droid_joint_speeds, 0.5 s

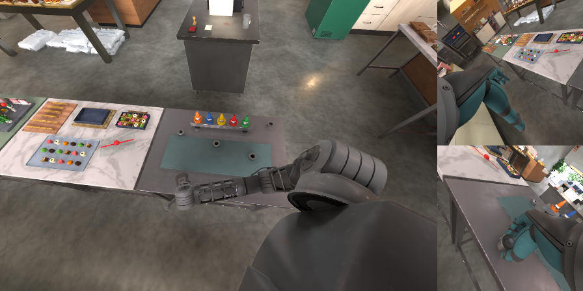R joints 3 12 -40 100 -25 -86 77, 443 -117 32, 0 0 -100, 81 -59 0, 38, tips 15 19 124, 24 72 126, 7 73 125, -10 41 61. L joints 50 50 -26 114 51 -98 35, 553 293 437, 0 0 -100, -100 0 0, 96, tips 15 12 123, 21 -106 124, 4 -106 125, -13 -107 122. Torso joints 498. Base. Head -60 62. Camera 192 -56 819, 24 -41 -88, -86 -50 0

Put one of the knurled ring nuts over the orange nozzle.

[0.10, 0.15, 0.37, 0.14, 0.21, -0.20, -0.08, 0.75, 0.000, 0.000, 0.000, 0.000, 0.000, 0.000, 0.000, 0.000, 0.000, 0.000, 0.002, -0.006, 0.00, 0.00, 0.00, 0.00, 0.00, 0.00, 0.00, 0.00, 0.000, 0.000, 0.000, 0.000, 0.000, 0.000, 0.000, 0.000, 0.000, 0.000, 0.000, 0.000, 0.000, 0.000, 0.000, 0.000, 0.00, 0.00]
